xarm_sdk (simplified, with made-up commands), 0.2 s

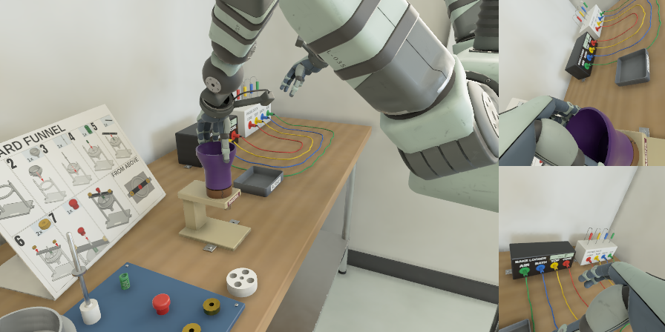R 542 -208 1072, 35 36 -86, 72 -70 0, 72, tips 13 -3 105, 20 81 106, 5 82 105, -9 34 56. L 498 157 1015, 0 -1 -100, -86 51 0, 81, tips 12 10 103, 18 -87 105, 3 -82 105, -11 -80 102. Base. Camera 22 684 1289, 55 -73 -40, -81 -59 -3
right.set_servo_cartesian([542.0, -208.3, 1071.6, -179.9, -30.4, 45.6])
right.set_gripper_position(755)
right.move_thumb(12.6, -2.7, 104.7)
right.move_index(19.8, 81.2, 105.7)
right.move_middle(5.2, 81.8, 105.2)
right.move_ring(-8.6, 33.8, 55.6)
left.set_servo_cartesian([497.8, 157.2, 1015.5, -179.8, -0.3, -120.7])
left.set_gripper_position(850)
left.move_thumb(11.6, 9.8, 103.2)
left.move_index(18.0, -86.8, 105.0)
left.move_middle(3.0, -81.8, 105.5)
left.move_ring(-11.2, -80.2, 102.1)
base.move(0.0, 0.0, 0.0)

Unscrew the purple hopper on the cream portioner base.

right.set_servo_cartesian([541.3, -208.4, 1072.2, -180.0, -30.5, 45.7])
right.set_gripper_position(754)
right.move_thumb(12.8, -2.9, 104.9)
right.move_middle(5.1, 82.0, 105.2)
right.move_ring(-8.6, 34.0, 56.0)
left.set_servo_cartesian([496.1, 158.6, 1012.3, -180.4, -0.1, -93.3])
left.set_gripper_position(706)
left.move_thumb(16.5, -17.3, 106.8)
left.move_index(16.0, -68.9, 107.3)
left.move_middle(3.2, -77.0, 106.3)
left.move_ring(-10.0, -75.8, 102.7)
base.move(-0.2, 0.1, 0.0)
